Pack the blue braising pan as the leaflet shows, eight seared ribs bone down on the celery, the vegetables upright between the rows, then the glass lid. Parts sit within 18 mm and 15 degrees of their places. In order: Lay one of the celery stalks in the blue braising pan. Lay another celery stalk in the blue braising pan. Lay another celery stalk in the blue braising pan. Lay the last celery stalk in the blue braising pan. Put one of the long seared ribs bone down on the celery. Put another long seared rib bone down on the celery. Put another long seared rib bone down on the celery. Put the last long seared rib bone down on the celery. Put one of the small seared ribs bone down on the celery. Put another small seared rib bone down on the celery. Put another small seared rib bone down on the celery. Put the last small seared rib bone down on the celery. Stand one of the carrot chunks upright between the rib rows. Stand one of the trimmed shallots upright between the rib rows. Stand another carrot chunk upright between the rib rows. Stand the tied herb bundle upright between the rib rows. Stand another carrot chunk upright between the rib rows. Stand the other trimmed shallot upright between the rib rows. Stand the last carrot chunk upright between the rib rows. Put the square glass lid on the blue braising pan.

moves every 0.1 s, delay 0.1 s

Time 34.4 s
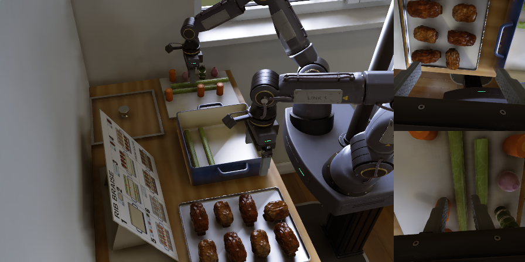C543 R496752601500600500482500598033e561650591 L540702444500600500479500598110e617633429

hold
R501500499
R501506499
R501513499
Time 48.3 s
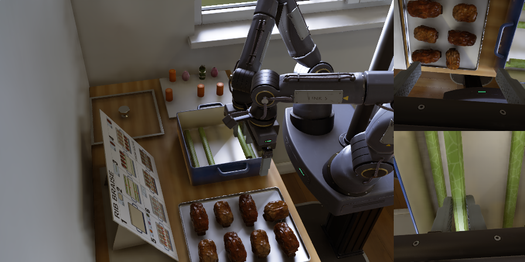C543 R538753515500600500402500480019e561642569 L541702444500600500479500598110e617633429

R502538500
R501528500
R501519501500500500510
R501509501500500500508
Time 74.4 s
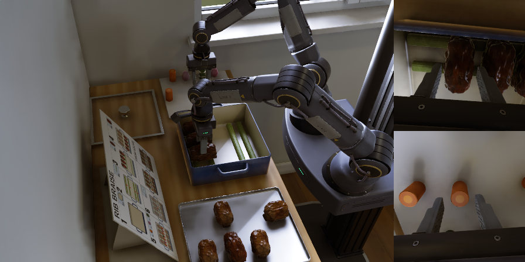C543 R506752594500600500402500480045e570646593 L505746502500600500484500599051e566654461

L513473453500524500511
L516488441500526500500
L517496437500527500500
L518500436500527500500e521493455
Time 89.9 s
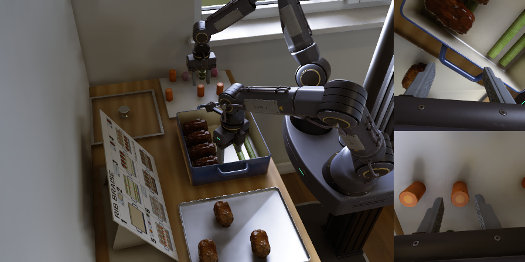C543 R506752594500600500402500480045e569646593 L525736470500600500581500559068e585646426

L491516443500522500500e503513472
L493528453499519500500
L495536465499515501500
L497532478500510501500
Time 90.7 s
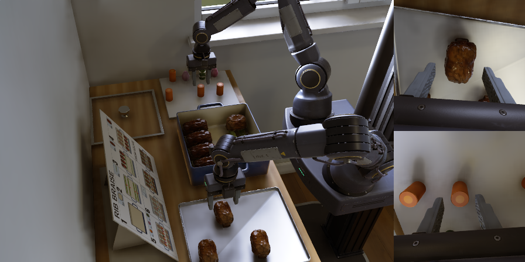C543 R506752593500600500402500480045e570646593 L520753443500600501597500525068e582655414

hold
hold
hold
L501508500500499500500
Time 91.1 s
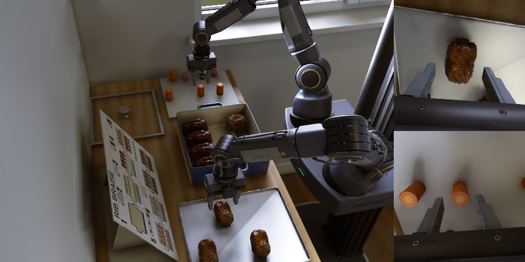C543 R506752593500600500402500480045e570646593 L520753443500600500597500525068e582655414

L501517500
L501520500500499500500
L501518499500499501475
L501511500
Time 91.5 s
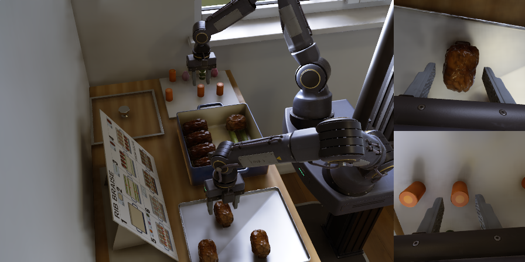C543 R506752593500600500402500480045e570647593 L520761443500600500596500527068e578657414

L502503500500500500500
hold
hold
hold
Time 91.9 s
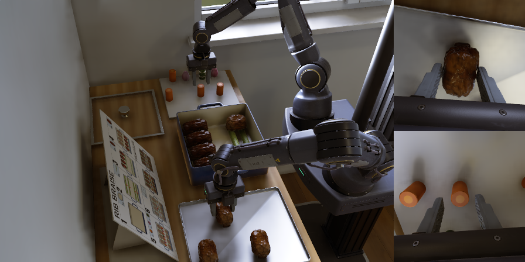C543 R506752593500600500402500480045e570646593 L521762443500600500596500527050e578658414

L501499500
L501491500500500500493
L501480500500500500504
L500464500500498500500
L501451500500496500500
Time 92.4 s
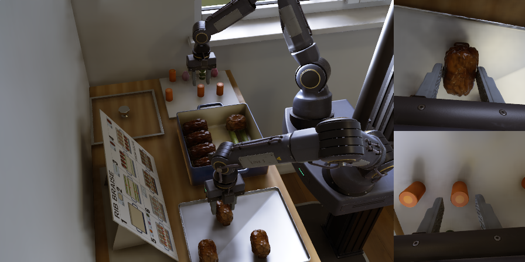C543 R506752593500600500402500480045e570646593 L521756443500600500596500527049e582654415

L502442505500489500500
L504442514500481500500
L509460533500474500500
L514482550500470500500e500490520
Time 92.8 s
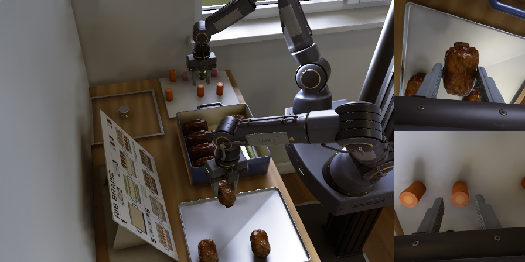C543 R506752593500600500402500480045e570646593 L521733447500600500588500547049e590646420

L515494559500469500500
L516498563500468500500
L517499562500468500500
L517499562500467500500
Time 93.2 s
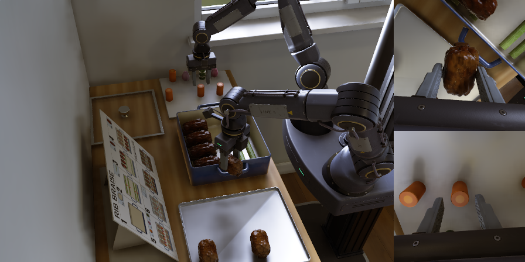C543 R506752593500600500402500480045e570647593 L528731472500600499558501581049e586643432

L517499562501468500500
L516499560501469500500
L516499562501470500500
L516500561500473501500
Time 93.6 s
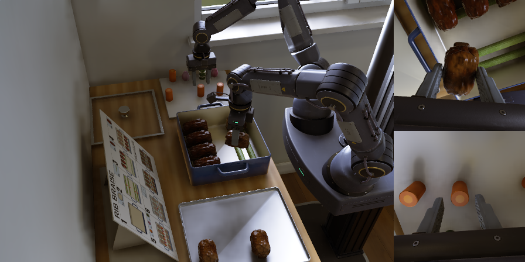C543 R506752594500600500402500480045e570647593 L535731499500600499515501599049e582641447

L516504558500477501500
L514507549501482500500
L510508536501488500500
L507507524501493500500
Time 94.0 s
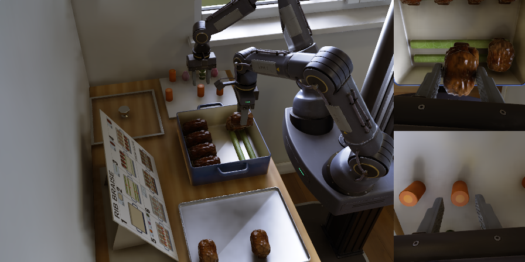C543 R506752594500600500402500480045e570647593 L541734524500600499483501598049e579643464

L504503510501497500500
L502500502e496502500
hold
hold
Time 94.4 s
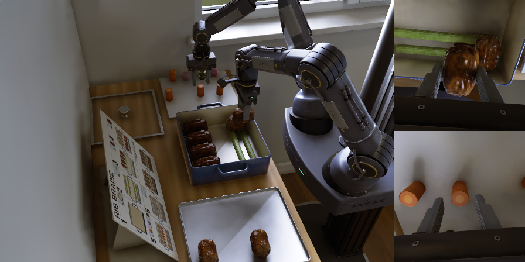C543 R506752593500600500402500480045e570646593 L542735527500600500480500598049e578644465

L500506499
L500515499
L500527499
L501534499
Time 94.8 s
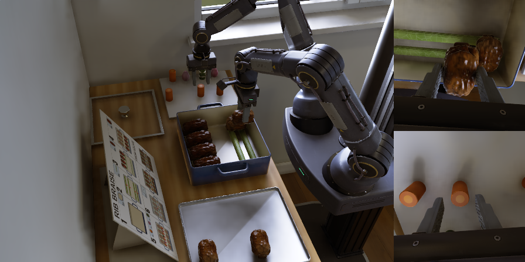C543 R506752594500600500402500480045e569646593 L542740527500600500480500598049e576646467

L501535499
L501532499
L502525499
L501517499500500501510
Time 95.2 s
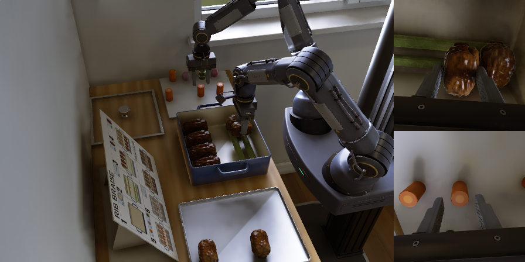C543 R506752594500600500402500480045e569646593 L542755527501600500480500598049e571650471

L501509499500500501505
hold
hold
L502498500
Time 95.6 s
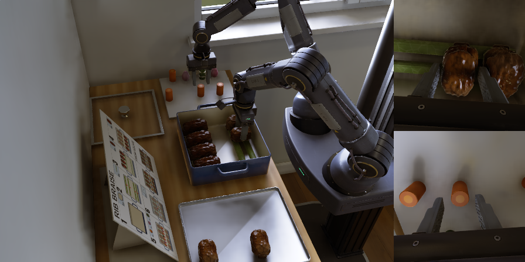C543 R506752593500600500402500480045e569646593 L542758526500600500480500598057e571651472

L502490499
L501478499500501500500
L500461498500505500500
L499450493500510500500e512487478
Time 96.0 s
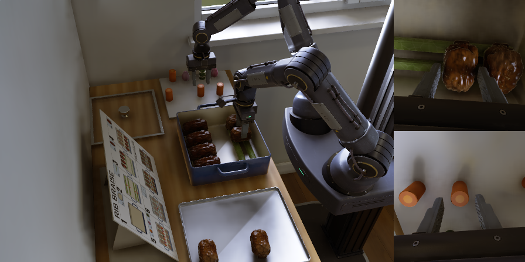C543 R506752594500600500402500480045e569646593 L542752526500600500481500598054e574648469

L494457474500516500500
L488471454500520500515
L485486441500521500500
L484496436499522500500
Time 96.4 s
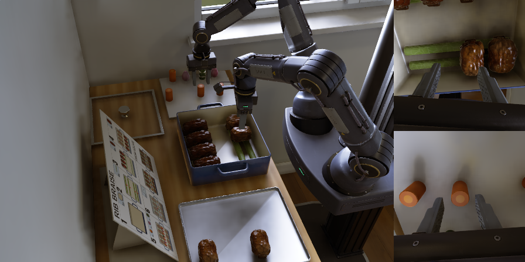C543 R506752593500600500402500480045e570647593 L538736513499600501506499600054e579643452

L483500435499523500500
L483500435500524500500
L483499435500524500500
L483499433499525500500
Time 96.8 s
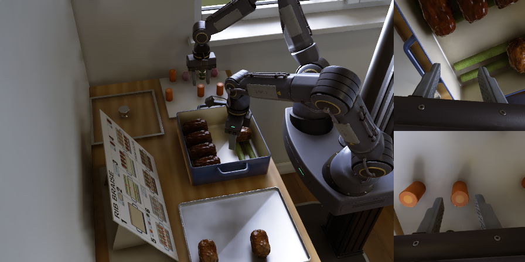C543 R506752594500600500402500480045e570647593 L530736486500600501539500592059e582644435

L483499434499525500500
L483500434499526500500e506510468
L483500435500525500500
L483500435500524500500
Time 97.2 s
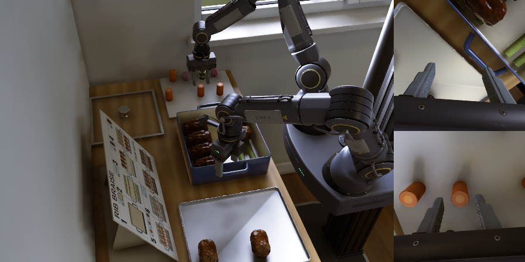C543 R506752593500600500402500480045e570647593 L522736458500600500570500572069e586647421

L483500434499524500500
L483501435499523500500
L483505437499522501500
L484513440500520501500
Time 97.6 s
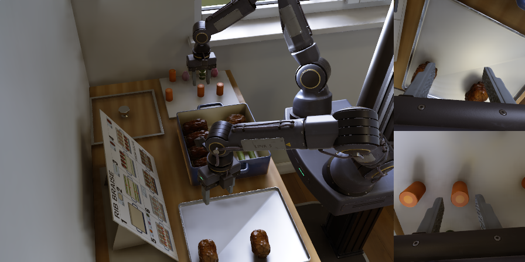C543 R506752593500600500402500480045e570647593 L514736430500600500590500544069e586653412

L488527451500517500500
L491538462499514500500
L494535475499510501500
L497524485499506501500
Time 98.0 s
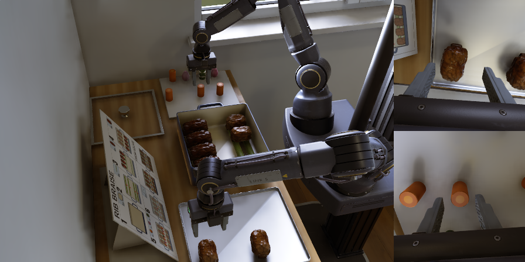C543 R506752593500600500402500480045e570647593 L508749411500600500598499522069e581663405

L499511494
L500503499500501500500
hold
hold
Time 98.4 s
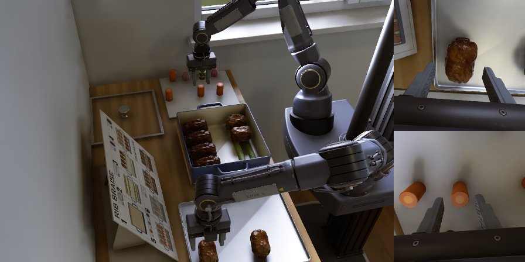C543 R506752593500600500402500480045e570646593 L507753408500600500598500518069e580665404

hold
hold
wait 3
L502507501500499500500
L502516501500498500500
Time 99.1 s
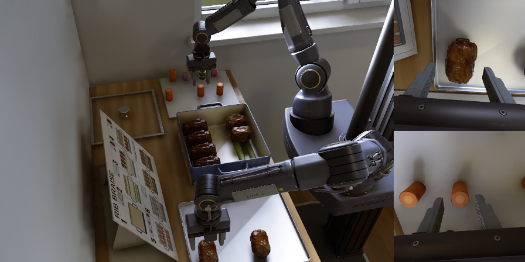C543 R506752593500600500402500480045e570647593 L508754408500600500598500518069e580665404

L501521500
L501518499500499501474
L501511500
hold
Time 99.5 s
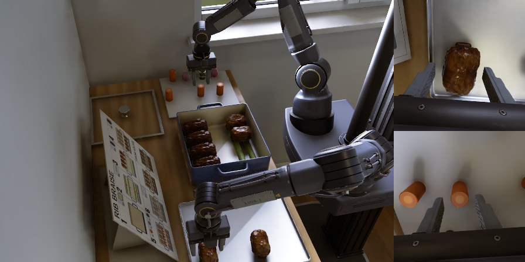C543 R506752593500600500402500480045e570647593 L508762408500600500598500520069e578668403

hold
hold
hold
L501498500e500503498
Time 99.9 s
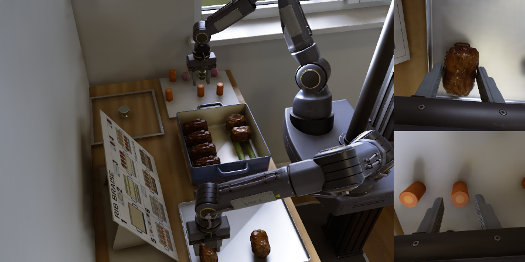C543 R506752593500600500402500480045e570647593 L508762409500600500598500520049e578668403

L501490500e502499498
L501478500500500500493
L501460500500498500500
L501446501500495500500
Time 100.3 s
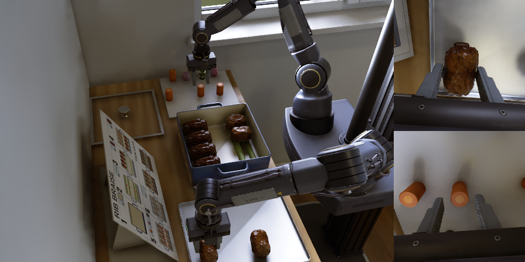C543 R506752593500600500402500480045e570646593 L508753409500600500598500521049e581665404

L504439509500488500500
L509445521500482500500
L515463540500477500500
L520486555500475500500
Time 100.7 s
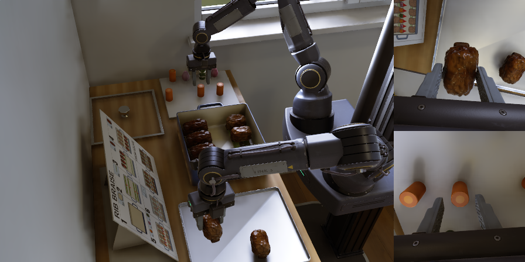C543 R506752593500600500402500480045e569646593 L511731418499600500590501544049e587653411

L523497562500473500500
L524499563500472500500
L524499564501471499500e502488519
L524499565501470500500
